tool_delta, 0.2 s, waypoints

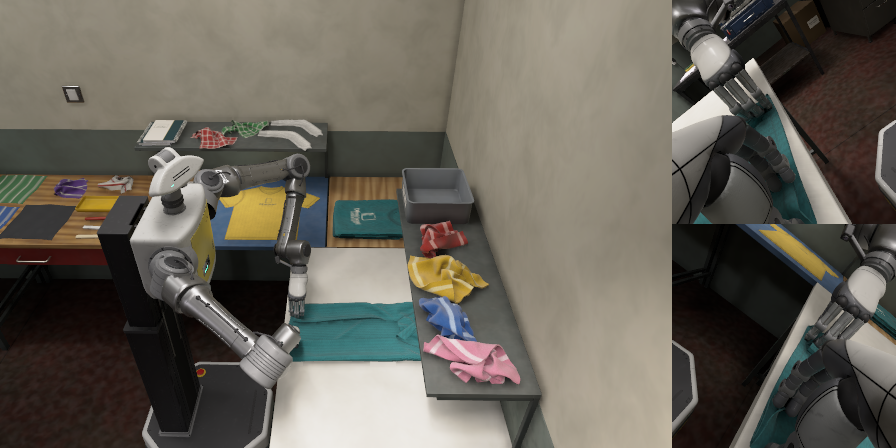R -169 1466 1181, 0 100 1, 1 -1 100, 34, tips 14 25 134, 25 75 135, 6 75 135, -11 77 131. L -155 1467 1388, 0 100 -1, 1 1 100, 35, tips 14 -25 134, 25 -76 135, 6 -76 135, -11 -77 132. Base. Camera 1485, 0 61 80, 100 0 0

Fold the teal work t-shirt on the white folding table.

R500500503501500500492t501504500i500496500m500496500r500495500 L500499502499500500492t501495500i500504500m500504500r500505500 B500500500
